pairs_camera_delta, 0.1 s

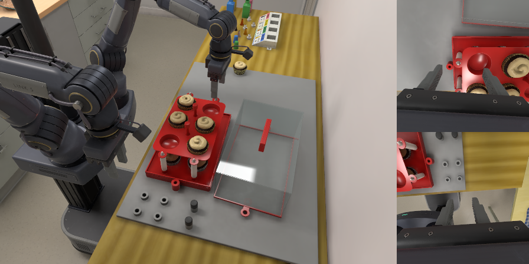R -187 79 667, 0 69 73, -26 70 -66, 36. L 69 -156 998, 0 69 72, -35 68 -65, 79. Base. Camera 800, 0 -69 -72

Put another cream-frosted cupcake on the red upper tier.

R: position x=+0 y=+0 z=+0 rotation rx=-0.1 ry=+0.0 rz=+0.0 | L: position x=+19 y=-27 z=+47 rotation rx=+0.0 ry=-2.8 rz=-3.1 | base forward=+0 left=+0 turn_left=+0.0
